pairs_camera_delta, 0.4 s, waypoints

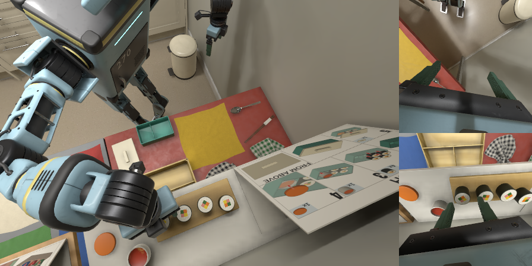R -92 210 473, 9 53 84, 86 -48 21, 54. L 69 -420 925, -4 34 94, 45 -83 32, 110. Base. Camera 964, 4 -33 -94

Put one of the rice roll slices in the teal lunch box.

R: position x=-2 y=+14 z=+20 grip=-1 | L: position x=+0 y=+0 z=+0 | base forward=+0 left=+0 turn_left=+0.0
